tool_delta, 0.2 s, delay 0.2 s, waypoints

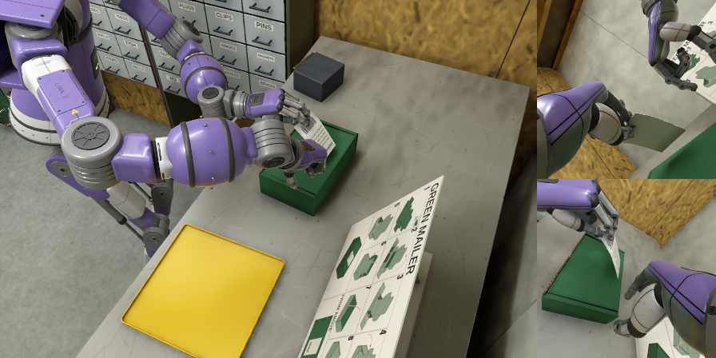R 41 760 626, 0 100 0, 73 0 69, 24, tips 15 19 124, 15 74 125, 6 43 74, -10 40 66. L 48 734 779, 86 51 -2, -48 82 30, 0, tips 15 -43 124, 24 -53 125, 6 -54 125, -10 -43 56. Base. Camera 914, -4 77 63, 100 5 0

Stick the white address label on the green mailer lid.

R501500500499500500500t500500500i500500500m500500499r500500500 L518532509t503490496i499506497m500505497r500502501 B500500500
